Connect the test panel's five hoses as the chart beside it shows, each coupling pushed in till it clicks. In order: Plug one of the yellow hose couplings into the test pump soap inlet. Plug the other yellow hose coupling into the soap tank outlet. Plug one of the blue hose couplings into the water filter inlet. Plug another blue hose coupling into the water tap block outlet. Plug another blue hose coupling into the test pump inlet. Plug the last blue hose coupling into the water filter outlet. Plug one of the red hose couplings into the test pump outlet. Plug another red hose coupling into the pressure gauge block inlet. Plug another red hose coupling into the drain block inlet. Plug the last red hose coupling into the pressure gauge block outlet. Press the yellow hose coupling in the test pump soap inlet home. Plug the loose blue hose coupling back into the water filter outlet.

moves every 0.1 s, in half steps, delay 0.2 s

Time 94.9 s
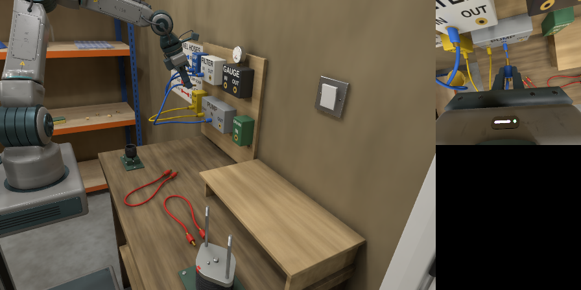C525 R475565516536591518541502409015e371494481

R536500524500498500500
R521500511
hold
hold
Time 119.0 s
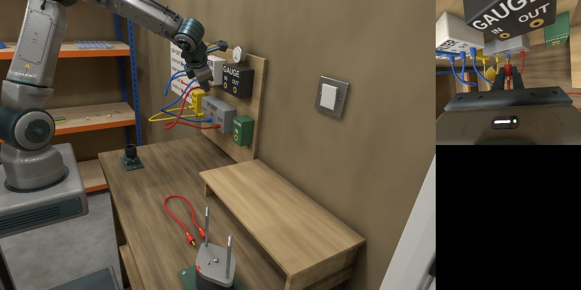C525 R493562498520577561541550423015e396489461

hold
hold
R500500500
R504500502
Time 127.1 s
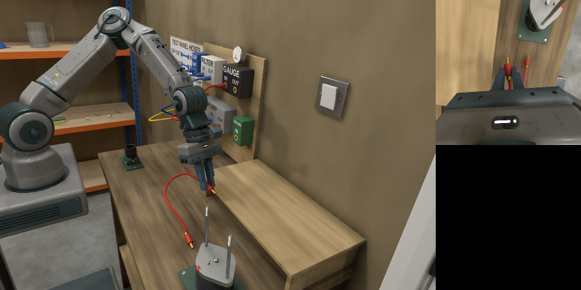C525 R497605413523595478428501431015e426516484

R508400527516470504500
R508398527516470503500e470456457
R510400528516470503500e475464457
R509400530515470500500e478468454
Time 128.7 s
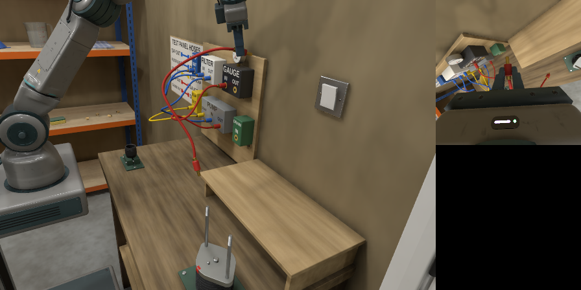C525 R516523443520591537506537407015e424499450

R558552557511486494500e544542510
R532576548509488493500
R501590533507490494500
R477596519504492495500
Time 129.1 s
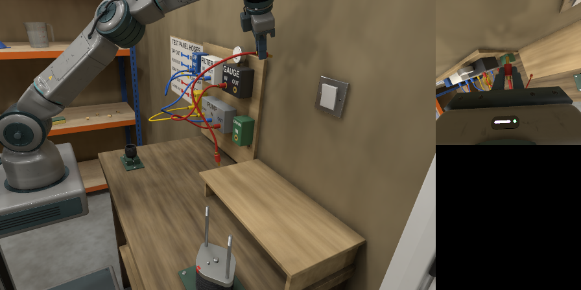C525 R531529455520587546517543411015e439510447

R469600511503492497500
R470600509503492497500e472486531
R470598509503492497500e479494528
R468596510503492497500
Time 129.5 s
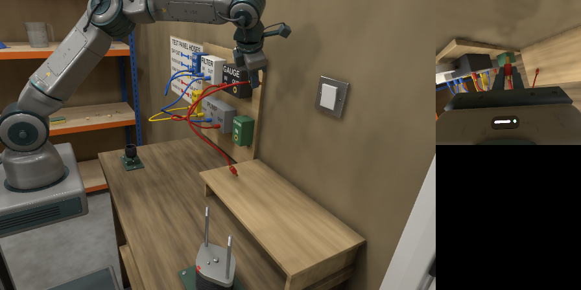C525 R526551460520584551525546415015e431506456

R465596511504492495500
R464596513504492495500
R460594518503492497500e494502515
R454588522503494497500e493502517
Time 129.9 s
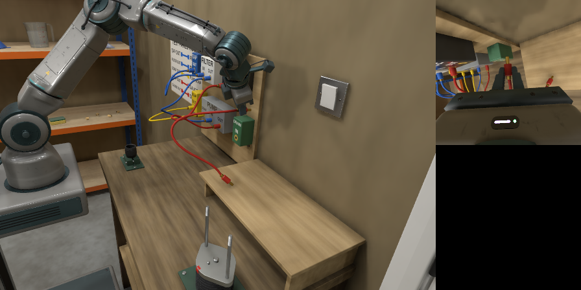C525 R519572462520581555531548418015e427504461

R448584526504494495500e489498515
R442578530504492495500e488496512
R440572535503492497500e488496514
R458558539503496497500e494502515
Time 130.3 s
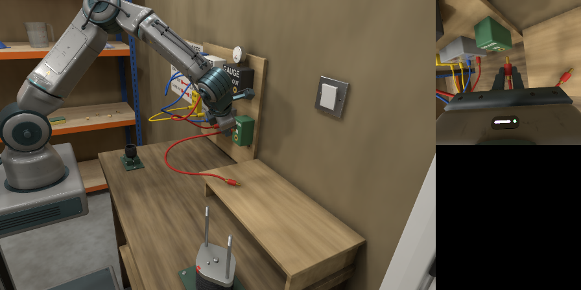C525 R508592468520579559537549421015e426504464

R490540539503498499500e508512516
R518522534e517520516
R534508527500498500500e518522514
R528500516
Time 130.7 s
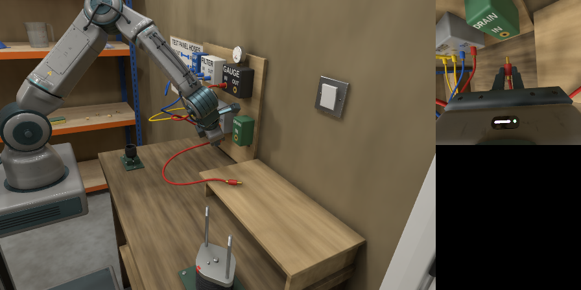C525 R502603476519577561541550424015e425505467

R512498507
R504498502
hold
hold
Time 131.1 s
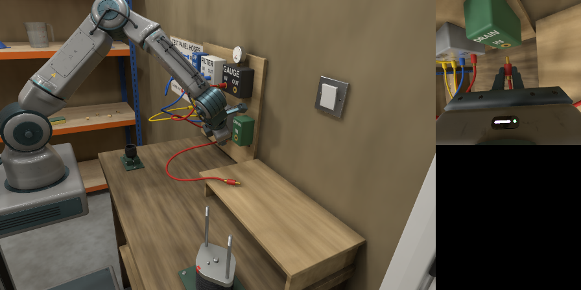C525 R507603479519577561541550424015e428508469

R512498507499500502500
R526498515498498504500
R530500517
R524500515
R520498510
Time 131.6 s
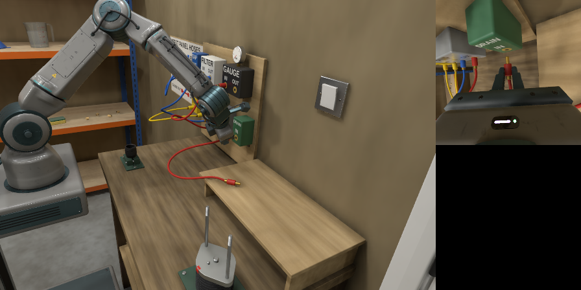C525 R510603481517578560541550424015e430510469

R520498510
R516498509
hold
hold
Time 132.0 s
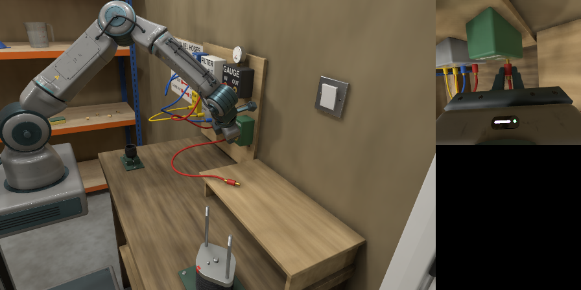C525 R514603483516578560541550424015e432513470

R514500508
R521500511
R525500513
R529500514
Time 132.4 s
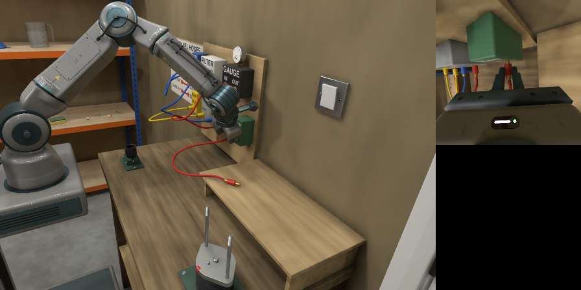C525 R515603483516578560541550424015e433513470

hold
R520500510
R509500504
R499500497e490490504
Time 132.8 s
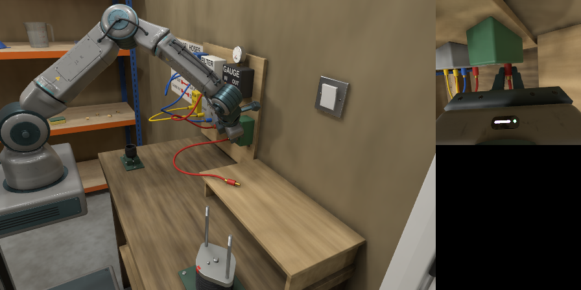C525 R516603484514579560541551424015e434515470

R495500496
hold
hold
R497500497500500500518
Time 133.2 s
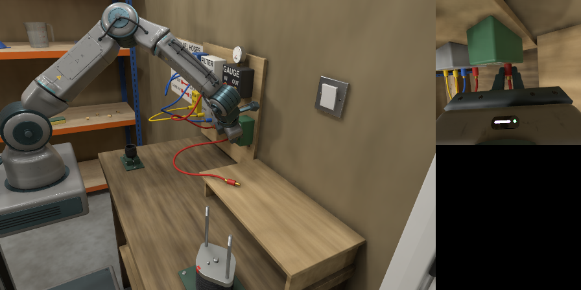C525 R516603484517578561541550424015e433513471

hold
hold
hold
R499496497
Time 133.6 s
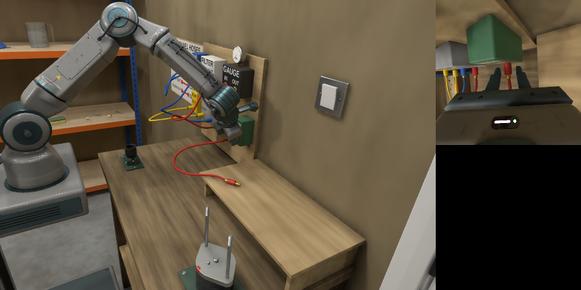C525 R516603483517578561541550424033e433513471

R493474480
R490456457496504500500
R489468428481522505500
R488494410465542507500
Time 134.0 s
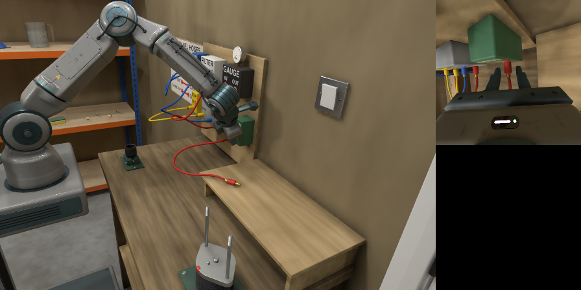C525 R515601482517578561541550424033e432512470

R489514402455556503500e451488545
R489524398452562500500e457504562
R491526398455564494500e462518569
R493522404460562487500e470530572
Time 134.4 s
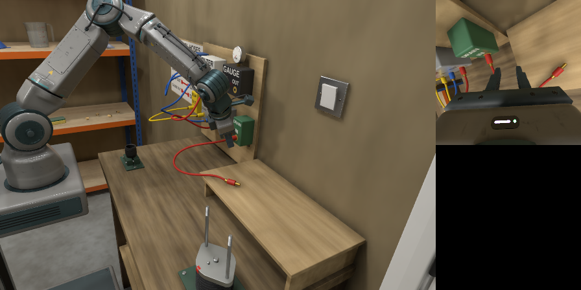C525 R512598463528589536516532407033e423506473

R493516423468550484500e479534565
R495510446476536485500e487532551
R498506469486520492500e494522530
Re499510513
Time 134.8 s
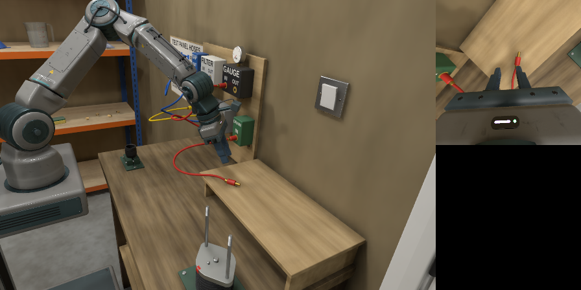C525 R510603443541591494475505403033e417511486

hold
hold
hold
hold
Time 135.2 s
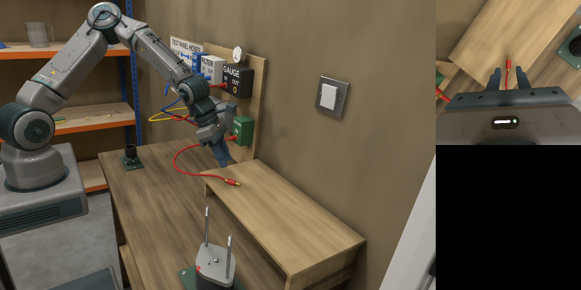C525 R510603439543589485467500406033e416514490

R504526500500508500500
R510550498500514500500
R514560497500516500500
R515556495500514500500e530544517
R510546496e526536511
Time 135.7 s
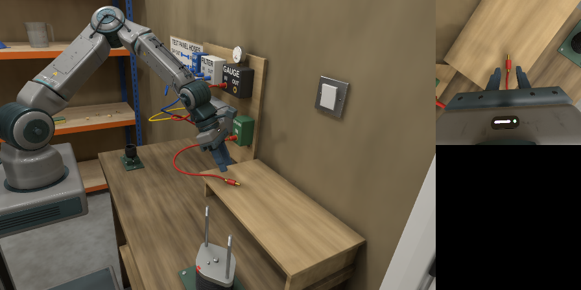C525 R511609439542589483462500408033e419517492

R508534497500502500500
R505518498
hold
hold
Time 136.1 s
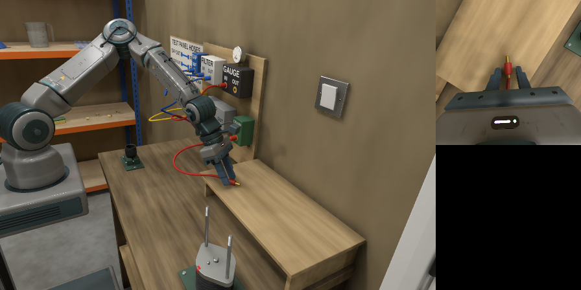C525 R513619439541589480456500410033e425525494

R503506499
R505510498500500500467
R506512496
hold
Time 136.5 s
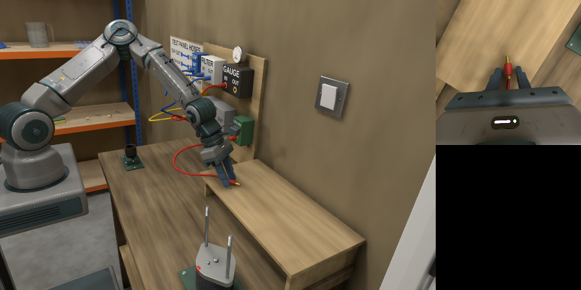C525 R514620438541589480456500410033e425525494

hold
R506506500
R506484500
R504454500500496500500
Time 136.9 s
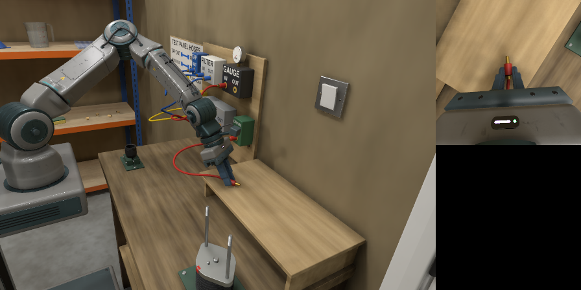C525 R514620438541589479456500410015e426526494

R497420501501484503500
R496402505502468505500e468438467
R496392509501452507500
R494388515501442507500
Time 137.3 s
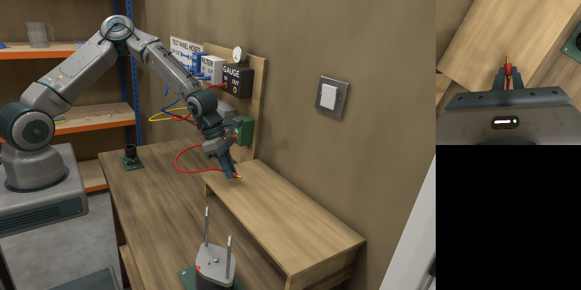C525 R514610438541589482461500408015e422520492

R485388526501442503500
R477394545502444501500e441436449
R466412570503450499500e436450467
R459428587501458498500e431458478
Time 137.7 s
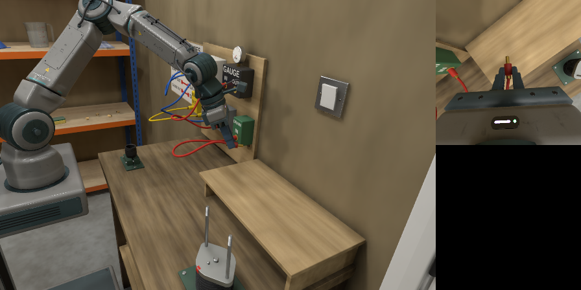C525 R512586442542591500499500400015e413503479

R455444596501466498500e428466485
R454456600502472496500e432476491
R456464601502476496500e438482493
R462466597501478498500e451486497
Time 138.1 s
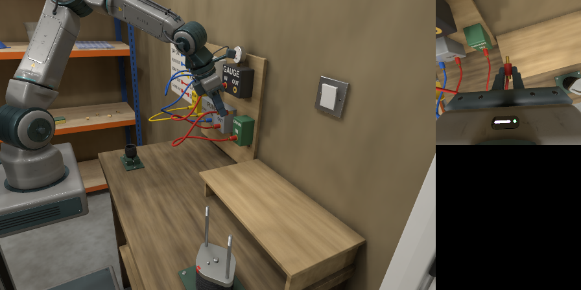C525 R504570460541590514532500405015e398494473

R490476576501484498500e485500509
R521490552503492499500
R536498533502498501500
R535498521
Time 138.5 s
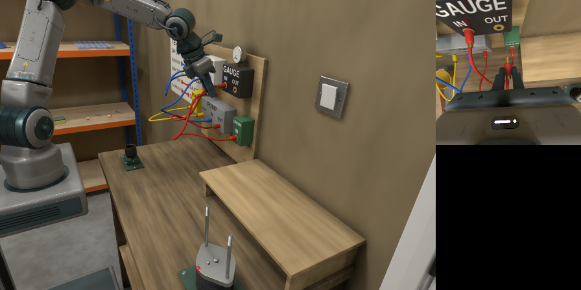C525 R497563480540589521547499412015e388491474

R519498512
hold
hold
hold
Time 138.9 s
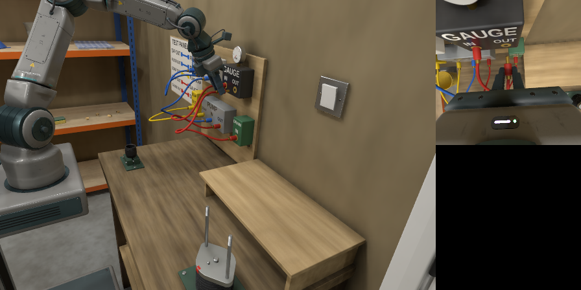C525 R504562485540589522547500412015e394495478

hold
hold
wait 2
R514500508499498502500
R526500515
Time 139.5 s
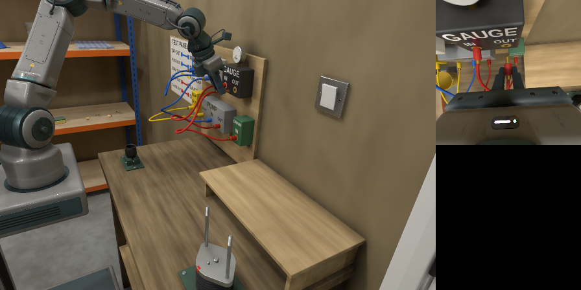C525 R504562485540589522547500412015e394495478

R529502514499500502500
R521500513
R518498510
R521500511500500500500
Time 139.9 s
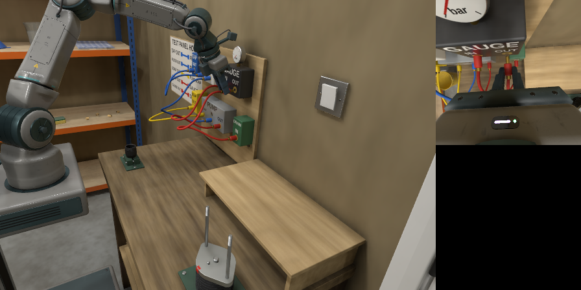C525 R509563488539590521548500412015e398497480

R518502510
hold
hold
R514502508
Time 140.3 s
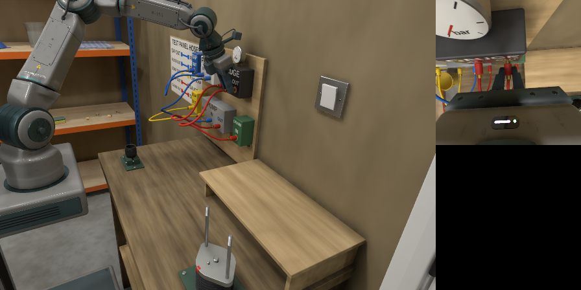C525 R511562489538590521548500412015e402499481

R521500511
R525500513e516514513
R525500513
R521500511
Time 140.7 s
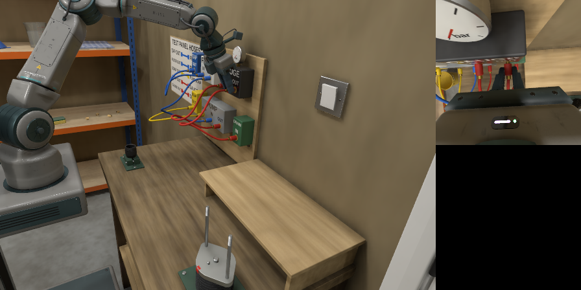C525 R512562489537590521548500412015e403500482

R520500510
R507500503
R497500497
R495500496
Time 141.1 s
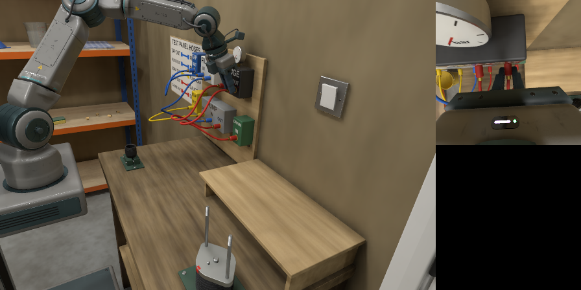C525 R513562490536591521548501412015e404502483

hold
hold
R495500496500500500518
hold
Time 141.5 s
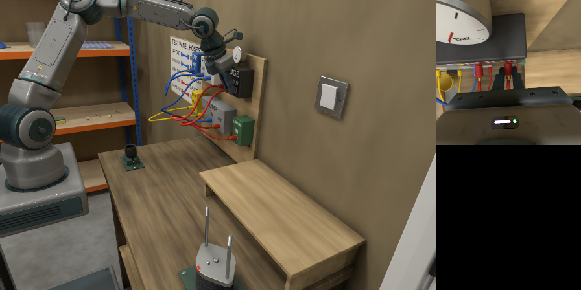C525 R513562490539590522548500412015e402500482

hold
R500500500
R494486498
R483460489
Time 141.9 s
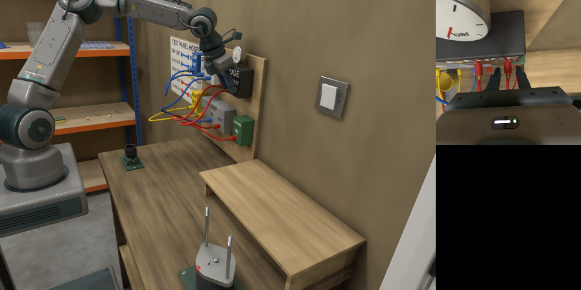C525 R512562489539590522548500412033e401499482

R478444469500500500513
R482444445e483478469
R491456423500500500525
R496466407
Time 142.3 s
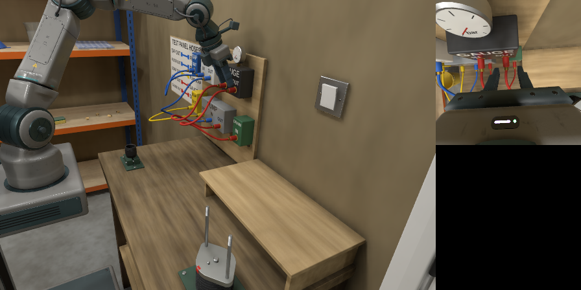C525 R508553485539590522548500412046e398496478

R501470400500500500519
R501474400
R502474403500500500517e515492465
R501474405
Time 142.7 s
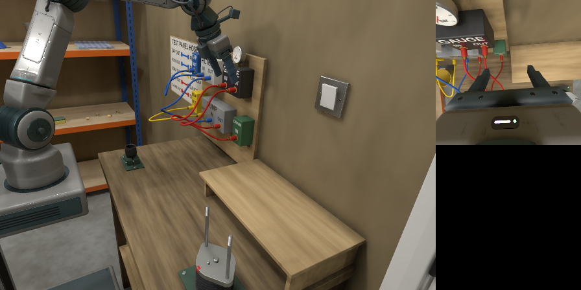C525 R508546465539589522548500412083e398492469

R501476416499500502510
R501482431
R501490457
R501496483
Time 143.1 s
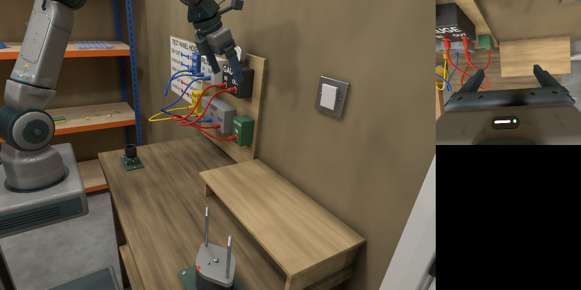C525 R507540445538590522548501413110e401490461

hold
hold
R483498525502502494490
R466498551506502492474
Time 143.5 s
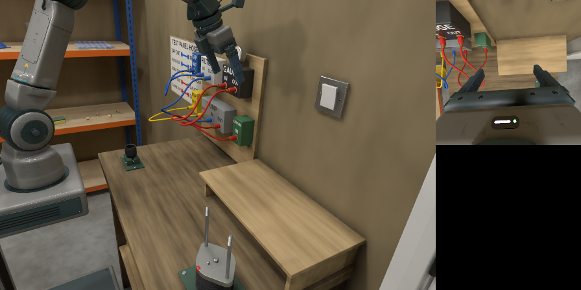C525 R507540441538590522549501413110e402490459

R455498561508500492500
R460500559507500494500e429472442
R462500555507500494485e435472401
R461498551507502494500e454482357
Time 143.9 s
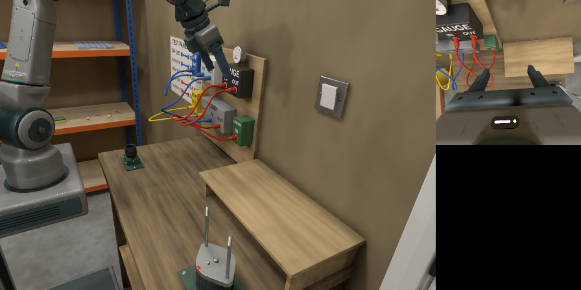C525 R500539452543587525548501412084e391486455

R467500547507500494500e478496352
R472498545507500494500e488504395
R470498546507500494484
R460498559508500492500
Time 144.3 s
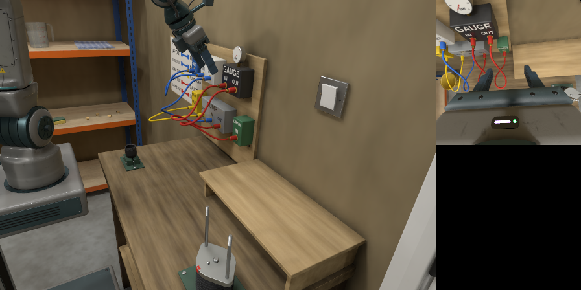C525 R493540463547583529548504412069e380482428

R446498577508500490487
R437502588510502491500
R432508591510502491492
R431518586510500491500
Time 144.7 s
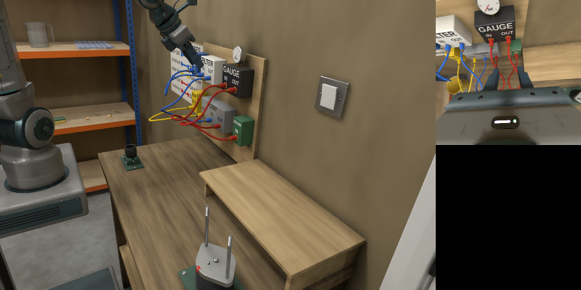C525 R483539478553578533548505412040e376483418

R432528580508500492497
R431540571506500496500
R432552565503498497500
R436560555
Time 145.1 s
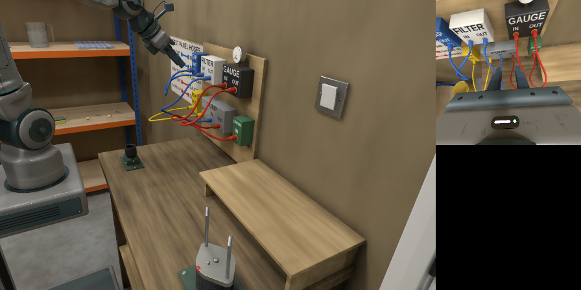C525 R469544496558573537547508412029e370483417

R440566551
R454570548
R474570547500500500500
R495568543498500499500
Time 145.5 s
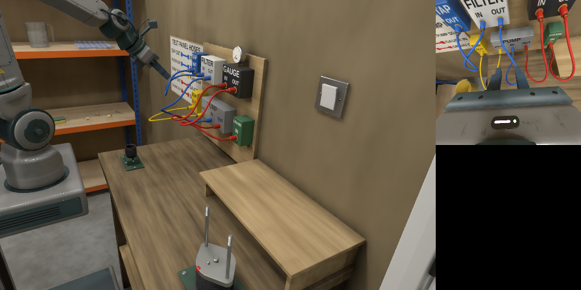C525 R455558508558572538548508413029e367482423

R510562539498500499500
R521556533498500499500
R527552529496500498500
R529550529496500498500
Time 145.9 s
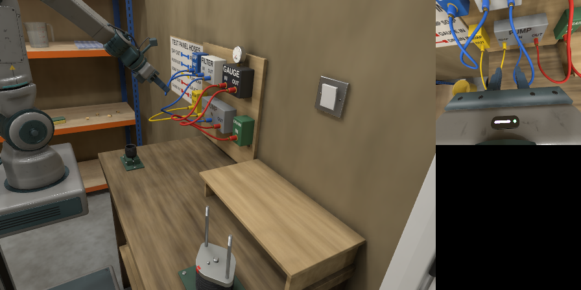C525 R455572517559572537548506412029e373481436

R529548529497500497500
R528546527
R524542525498500499500e532514553
R519528517498500499500
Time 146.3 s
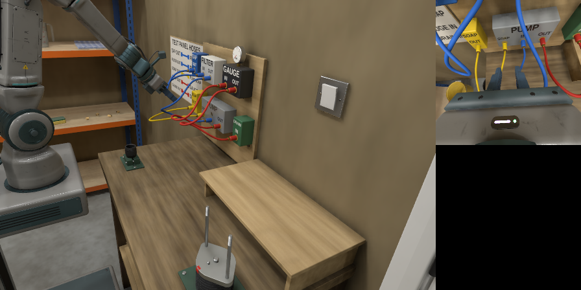C525 R461583523560572535548503412029e384483448

R508512508
hold
hold
R503502503
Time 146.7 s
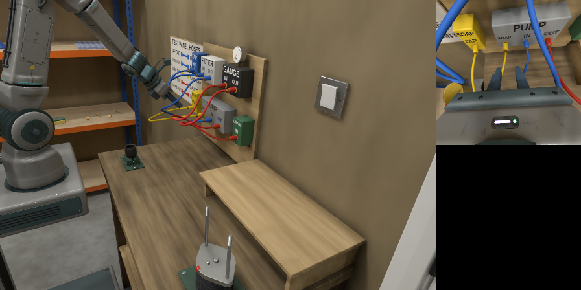C525 R465588526560572534548502412029e389485456

R517512511499500502500
R533524520500500504500
R542530524502500505500
R542530524500500504500
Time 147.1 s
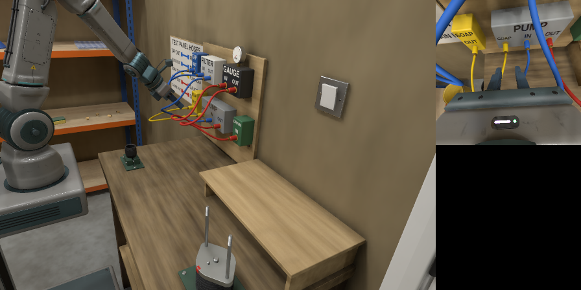C525 R467590528560573534548502412029e390486458

R537528524500500504500
R536528524500500504500
R533524520
R529520519501500503500
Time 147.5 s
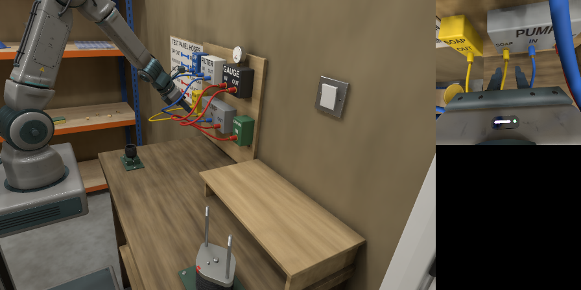C525 R476597533557575535548504412029e398491466

R523518518
R523516516
R522514516
R520514515
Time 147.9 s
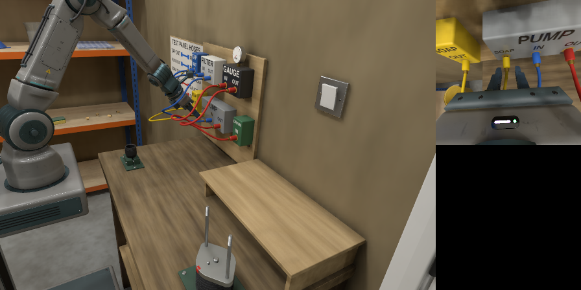C525 R482602537556576535547506412029e404495472

hold
R503502503
hold
hold
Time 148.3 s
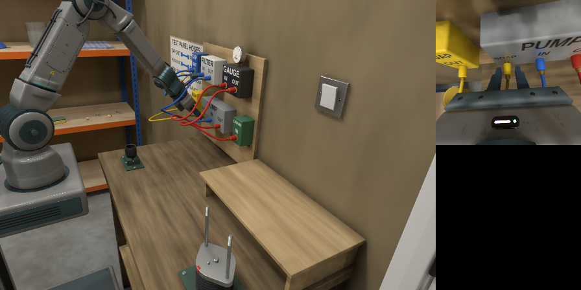C525 R485604540556576535547505412029e407498475

hold
R498498499500500500471
hold
R508500506
R520500510
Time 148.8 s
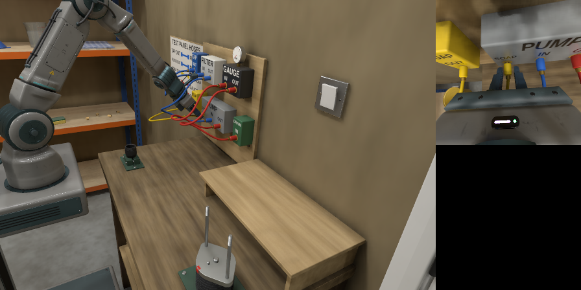C525 R485604540556575535548506412016e407498475

R526500515
R524500515
R524500515
R522500514
